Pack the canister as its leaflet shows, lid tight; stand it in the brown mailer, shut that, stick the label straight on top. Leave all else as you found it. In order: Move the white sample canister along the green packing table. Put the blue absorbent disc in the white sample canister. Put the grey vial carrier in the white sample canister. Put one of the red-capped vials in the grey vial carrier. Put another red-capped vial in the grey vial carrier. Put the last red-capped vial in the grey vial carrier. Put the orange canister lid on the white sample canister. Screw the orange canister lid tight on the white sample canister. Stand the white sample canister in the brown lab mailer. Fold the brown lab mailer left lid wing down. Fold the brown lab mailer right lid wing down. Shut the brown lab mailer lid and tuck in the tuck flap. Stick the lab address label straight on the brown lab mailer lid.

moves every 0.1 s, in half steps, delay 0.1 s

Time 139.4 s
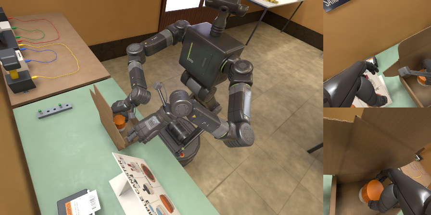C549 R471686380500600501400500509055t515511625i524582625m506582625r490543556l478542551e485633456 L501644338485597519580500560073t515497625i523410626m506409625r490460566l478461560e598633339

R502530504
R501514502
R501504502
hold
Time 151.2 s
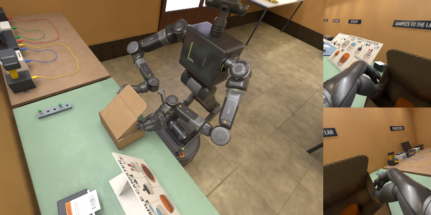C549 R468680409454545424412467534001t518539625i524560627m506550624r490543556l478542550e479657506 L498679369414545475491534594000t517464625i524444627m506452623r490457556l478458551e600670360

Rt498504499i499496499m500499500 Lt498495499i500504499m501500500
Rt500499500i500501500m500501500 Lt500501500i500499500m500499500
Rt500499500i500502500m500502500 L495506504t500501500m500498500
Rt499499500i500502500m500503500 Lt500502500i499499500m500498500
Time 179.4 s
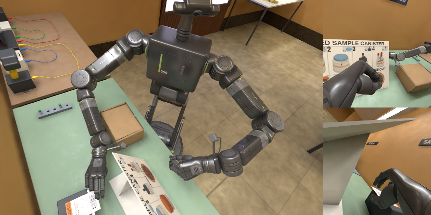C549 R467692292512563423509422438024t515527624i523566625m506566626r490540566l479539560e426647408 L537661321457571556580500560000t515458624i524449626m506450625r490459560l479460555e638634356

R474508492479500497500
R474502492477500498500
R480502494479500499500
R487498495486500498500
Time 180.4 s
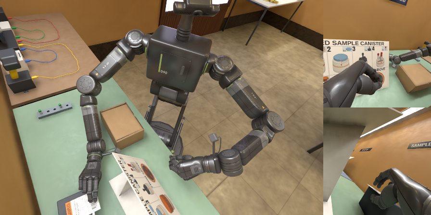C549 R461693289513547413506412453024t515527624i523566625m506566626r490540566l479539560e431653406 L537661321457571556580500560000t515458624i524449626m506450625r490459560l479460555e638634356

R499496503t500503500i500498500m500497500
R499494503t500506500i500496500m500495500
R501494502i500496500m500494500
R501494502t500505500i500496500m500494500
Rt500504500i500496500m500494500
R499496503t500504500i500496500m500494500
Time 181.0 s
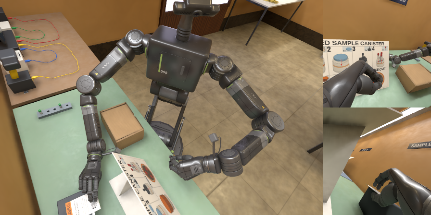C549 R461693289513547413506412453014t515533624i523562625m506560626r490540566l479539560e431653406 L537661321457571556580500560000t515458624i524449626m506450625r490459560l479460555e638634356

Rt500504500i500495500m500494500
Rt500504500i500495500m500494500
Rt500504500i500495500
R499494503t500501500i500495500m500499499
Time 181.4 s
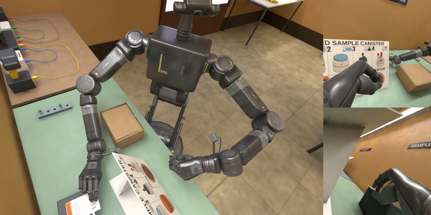C549 R461692289513547413506412453003t515537624i523557625m506554626r490540566l479539560e431653406 L537661321457571556580500560000t515458624i524449626m506450625r490459560l479460555e638634356

R501478502t500500499i500495500
R502458504t501508497i499497498m499494497r500500499l500500499
R503440505t502518494i498495497m499491496r500500497l500500497e472472511
R502430510503500501500t503522492i498493496m499489495l501500497
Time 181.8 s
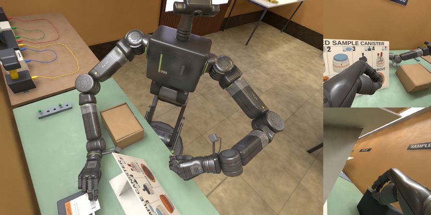C549 R461689289513547413506412453000t515538624i523552626m506552625r490540566l479539560e429652407 L537661321457571557580500560000t515458624i524449626m506450625r490459560l479460555e638634356

R500416513505500502500t502519492i498492496r500500497
R499404516507498501500i498490496r500500497l501501498
R497404517507498501500m498489494l500500498e461448521
R498416514507500501500t501517493r500500497l500500498e468446513
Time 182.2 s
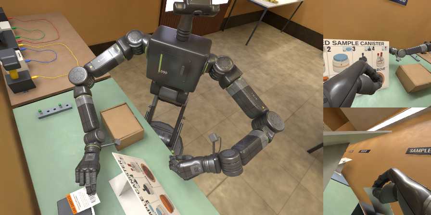C549 R462673291512550414507413450000t515541623i523553625m507550625r490540563l479540557e422645411 L537661321457571556580500560000t515458624i524449626m506450625r490459560l479460555e638634356

R498450510504500500500r500500497l500500498
R500480504
Rt502518493m503491495r500501497l500501498
hold
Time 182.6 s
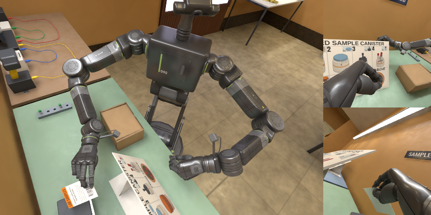C549 R461662293512553416507415447000t515541624i522553625m502549624r490540559l479540554e417637413 L537661321457571556580500560000t515458624i524449626m506450625r490459560l479460555e638634356

hold
Rt500518493r500501498l500501498 B498501497
B494504488
B489508474
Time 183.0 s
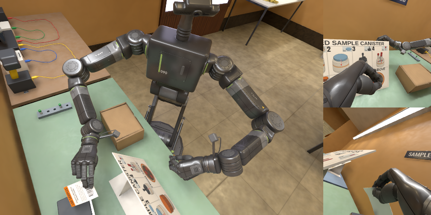C549 R461662293512553416507415448000t516541624i523553625m505549625r490541557l478541552e417637413 L536661321457571557580500560000t515458624i524449626m506450625r490459560l479460555e638634356

Rr499502499 B483512459
B478515448
B474518437
B471521430
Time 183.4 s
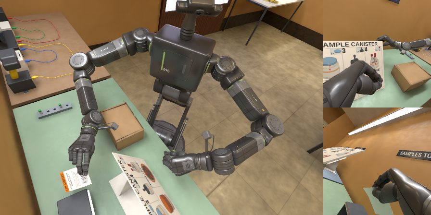C549 R452663307503553415502415447000t515541624i523553625m505549625r490543556l478542551e421637431 L530661327464571561586500551000t515458624i524449626m506450625r490459560l479460555e635634351

B469523424
Rt499518492i499491496 B468524422
B468523423
B469523425
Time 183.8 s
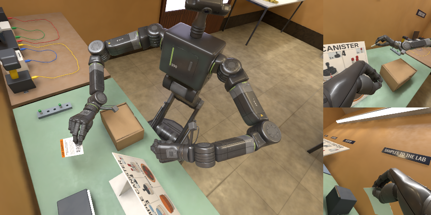C549 R439662337486553416491415448000t515541624i523553625m505549625r490543556l478542551e435637464 L519661340477571567595500532000t515458624i524449626m506450625r490459560l479460555e627634341

B472521432
B475518440
B479514451
R498500501 B484511462
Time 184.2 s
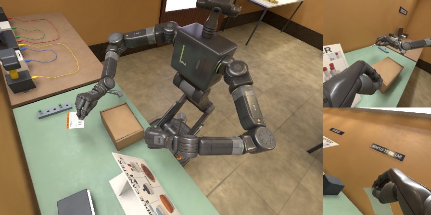C549 R433662367469553421480415451000t515541624i524552625m505549625r490543556l478542551e454637493 L512661354491571570599500512000t515458624i524449626m506450625r490459560l479460555e617634333

Rt498518493m500490494 B491507476
hold
hold
hold
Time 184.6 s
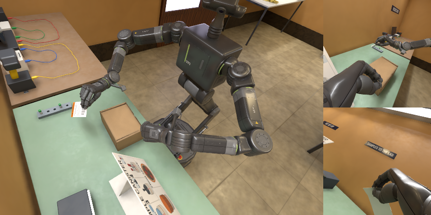C549 R432662380463553424477415453000t516541624i524552625m508549625r490543556l478542551e463637503 L510661360497571571600500504000t515458624i524449626m506450625r490459560l479460555e613634331

Rt497518492i498492497m497491495
hold
hold
Rm499490494
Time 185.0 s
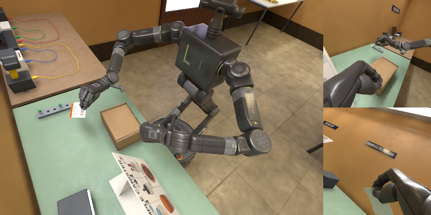C549 R431662379463553424476415453000t515541624i524552625m506550625r490543556l478542551e463637503 L509661359497571571600500504000t515458624i524449626m506450625r490459560l479460555e613634331

hold
hold
Rm501489493
hold
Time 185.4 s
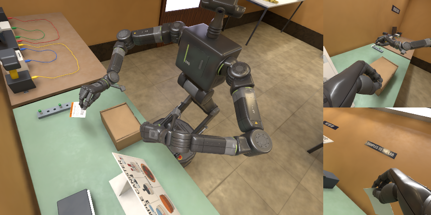C549 R432662379463553424476415453000t514541624i524552625m504549625r490543556l478542551e463637503 L510661359497571571600500504000t515458624i524449626m506450625r490459560l479460555e613634331

R505498502499498498500 L498498501498502501500
R523496507493490494500 L479498499493510503500
R545496510486482489500 L458498495484520508500
R558498515480476485500 L445500495479526508500
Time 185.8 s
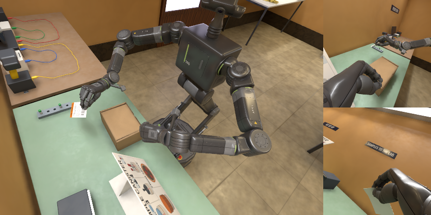C549 R433662379466552422476415453000t515541624i524552625m506550625r490543556l478542551e463638503 L508661359498572570600501502000t515458624i524449626m506450625r490459560l479460555e611634331

R561498513477474484500 L442500494477528508500
R564498514477472484500 L444500493477528508500
R566498513477472484500e502502508 L444500493476528511500
R566498513477472484500 L445502495476528511500
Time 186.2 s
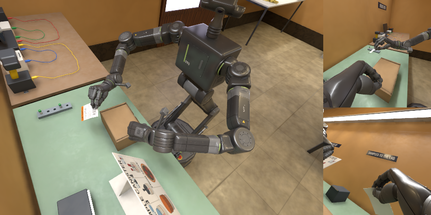C549 R446662381485543411475411462000t515541624i524552625m506550625r490543556l478542551e466643508 L497662357506581558598506483000t515458624i524449626m506450625r490459560l479460555e594634332

R567496511477472484500 L446502499478528510500
R567496511479470483500 L449504504477528508500
R564498510479470483500 L453506509476528509500
R565504511479472483500 L455508517476528511500
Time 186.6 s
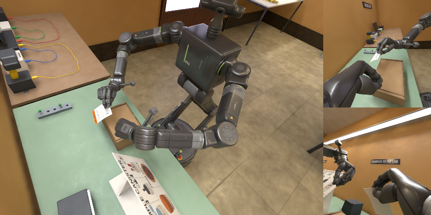C549 R459661383506529405471409470000t515541624i524552625m506550625r490543556l478542551e466643508 L486663356510589544592508463000t515458624i524449626m506450625r490459560l479460555e578632337

R565514511480474485500 L459512521478528510500
R552532513486482489500 L462514527478528510500
R539546513493490494500e511524486 L464516532478528510500
R526550512501498493500e509520491 L466518540476528511500
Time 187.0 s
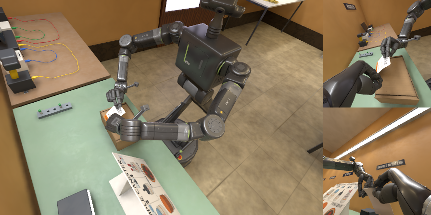C549 R472664385525515404467409477000t515541624i524552625m506550625r490543556l478542551e467647505 L477666359511596527583507444000t515458624i524449626m506450625r490459560l479460555e566630343

R519542511507500488500 L470518545476528509500
R516538510515500480500 L471520547477528508500e461490530
R514532511517500474500 L471520547478528510500
R512528507519500471500 L471520547478528510500
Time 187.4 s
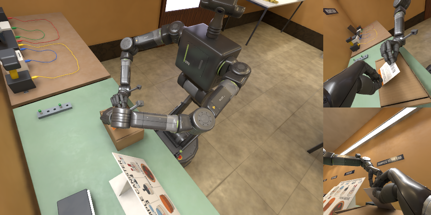C549 R476673388528517405460413473000t515541624i524552625m506550625r490543556l478542551e469650506 L471670366509599510570501428000t515458624i524449626m506450625r490459560l479460555e558628348

R511524506519500471500 L476518542480526509500
R508514503514500482500 L486512527487516506500
L496504511
hold
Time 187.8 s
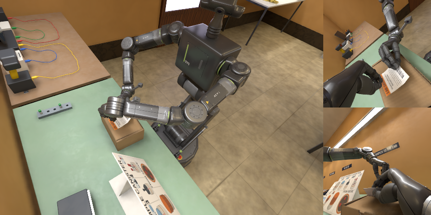C549 R478679389531523408445425463000t515541624i524552625m506550625r490543556l478542551e469651509 L465674374503600496557495418000t515458624i524449626m506450625r490459560l479460555e551628354

hold
hold
hold
hold
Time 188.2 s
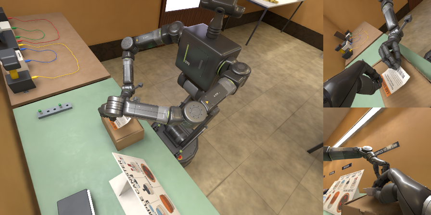C549 R478679389531523408445426462000t515541624i524552625m506550625r490543556l478542551e469651509 L465674374503600496557495418000t515458624i524449626m506450625r490459560l479460555e551628354

R502496499 L505496497
hold
hold
R504498498 L503498501
hold
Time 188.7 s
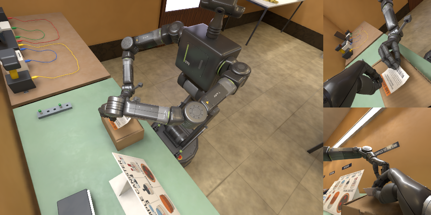C549 R478679389531523408445425462000t515541624i524552625m506550625r490543556l478542551e469651509 L465674374503600496557495418000t515458624i524449626m506450625r490459560l479460555e552628354

L503500501
R504496498500502500500 L504510500
R505494497500506500500 L507520501
R507496497500506500500 L511526504
R507500497500506500500 L513526505
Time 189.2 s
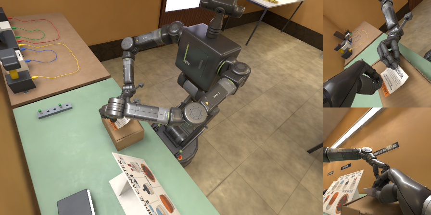C549 R478678389529523407444426464000t515541624i524552625m506550625r490543556l478542551e470652509 L466677374503600496557495418000t515458624i524449626m506450625r490459560l479460555e552629354

R505500497 L511526506
L508522503
L505520502
L505520502
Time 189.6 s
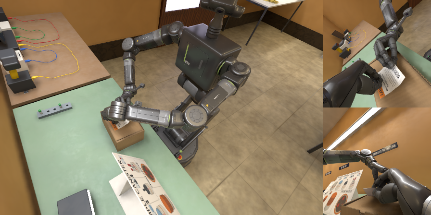C549 R479679388527523407443426465000t515541624i524552625m506550625r490543556l478542551e470653509 L467682375503600496557495418000t515458624i524449626m506450625r490459560l479460555e554633353

L503514501
hold
L504508498t501493498i499503499m500503499l500500501
Lt502485494i498507497m500507497l501500500
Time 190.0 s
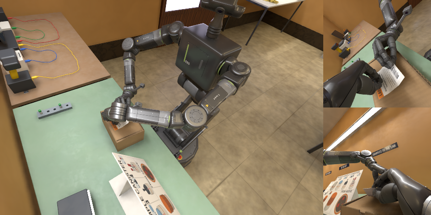C549 R479679388527523407443426465000t514541624i524552625m506550625r490543556l478542551e470653509 L467684375503600496557495418000t515458624i523451625m506450625r490459560l479460555e554634354

Lt503479491i498509496m499510495r500499498l500499499
Rt499509497i499496499m500494497 Lm499509495r500499497l500499498
Rt499500500i500499500m500499500
Rt500499500i500501500m500501500 Lr500499497l500499498
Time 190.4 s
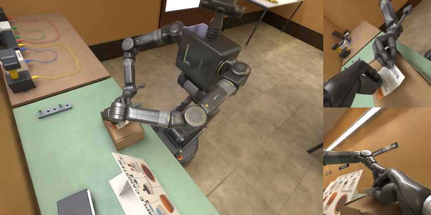C549 R479679388527523407443426465000t515540624i524552625m506550625r490543556l478542551e471653509 L467684375503600496557495418000t515456624i524451625m505452624r490458559l478459553e554634354

Rt500499500i500502500m500502500
Rt500498500i500503500m500503500 Ll500500498
Rt500497500i500503500m500503500
Rt500491500i500508500m500510500r500498504l500499503
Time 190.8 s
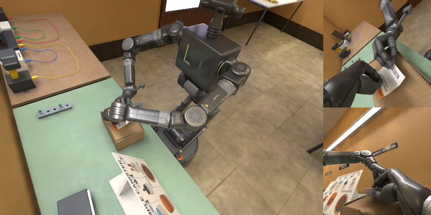C549 R479679388527523407443426465000t515538624i524554625m506552625r490543556l478542551e470653509 L467684375503600496557495418000t515456624i524452625m505452624r490457556l478458551e554634354

Rt500490500r500499504
Rt500490500i500506500m500508500r500498507l501498506
Rt500493500r500500504l501499503
R504498500r500500504l500500503 Lt502485493i497507497m500506496r500499499l500499499
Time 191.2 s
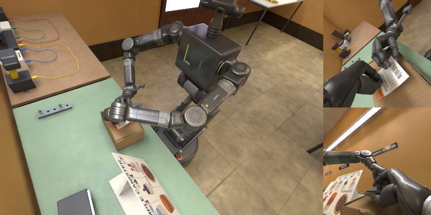C549 R479679389527523407443426465019t515528624i524562625m506562625r490541561l478540556e470653509 L467684375503600496557495418000t515456624i524452625m505452624r490457556l478458551e554634354

R505496502r500500502l500500502 Lt501494497i499502499m500502499r500499498l500499498
R509494505t501500500r500500502 Lt500499499i500499500m500499500r500499499l500499500
R512494507t502501500r500500502 Lt500499499r500501502l501501502
R516494510t503502500l501500501 Lr500502504l501502504
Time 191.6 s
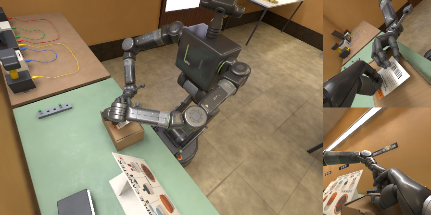C549 R479678389527523407443426465022t512526624i524562625m506563625r490541564l478540558e471653510 L467684375503600496557495418000t515458624i524451625m505451624r490456555l477457550e554634354

R519494511t505502500r500499501 Lr500502504
R522494514r500499501 Ll501501503
R527494514t507501500l500499501 Lr500500502
R531486523t507501501e500492520 Lr500500501
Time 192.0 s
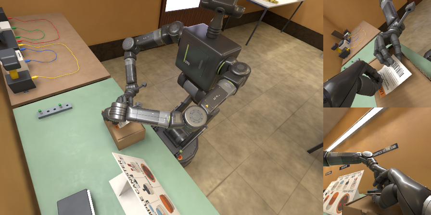C549 R482678391527523407443425465019t511529624i524562625m506563625r490540566l479540559e471653511 L467684375503600496557495418000t515458623i524451625m505451624r490458559l478460554e554634354

R536474534t507501501
R528460551t499502500
R520442566
R514432571t497501500
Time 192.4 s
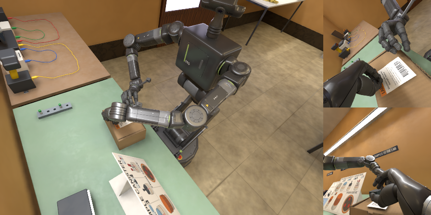C549 R488672399527523407443426465018t517530624i524562625m506563625r490540566l478539560e471651518 L467684375503600496557495418000t515458623i524451625m505450624r490458560l479460554e554634354

R511434566
R509452547
R504476522
hold
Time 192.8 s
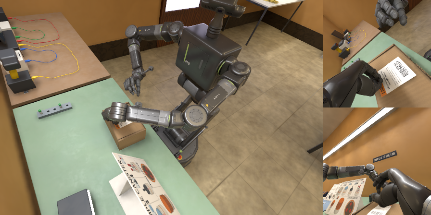C549 R489661411527523407443426465017t515530624i524562625m506563625r490540566l478539560e473642532 L467684375503600496557495418000t515458623i524451625m505450624r490458560l479460554e554634354

hold
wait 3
R501500497
hold
hold
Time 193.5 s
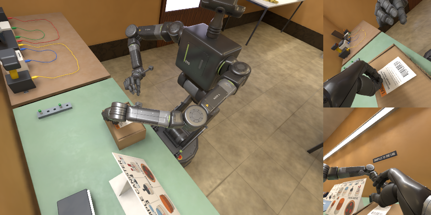C549 R489661411527523407443426465017t515531625i524562625m506563625r490540566l478539560e473642533 L467684375503600496557495418000t515458623i524451625m505450624r490458560l479460554e554634354

Lm500501500
hold
L503506496
L506496499
L515488504
L539486521i500501500e534498469
L561490535e548500457
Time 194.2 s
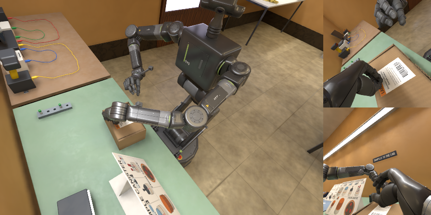C549 R489662411527523407443426465017t515531625i524562625m506563625r490540566l478539560e473642533 L468683376503600496557495418000t515458623i524450625m505450625r490458560l479460554e555634353

L556502534i499502500e543508469
L531514519t500497500m501501500
L509514505
L503510501i499502499
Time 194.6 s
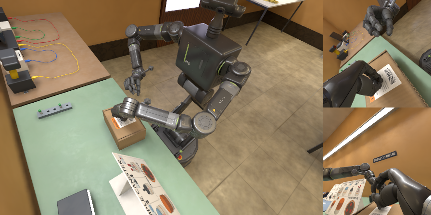C549 R489661411527523407443426465017t515531625i524562625m506563625r490540566l478539560e473641533 L477683381503600495557495418000t515458623i524450626m506450625r490458560l479460554e562635347

hold
hold
L506494499t500493497i499503499m499502499r500501501l500500501
L512486503t501485494i498507497m499505497r500501500l501500500
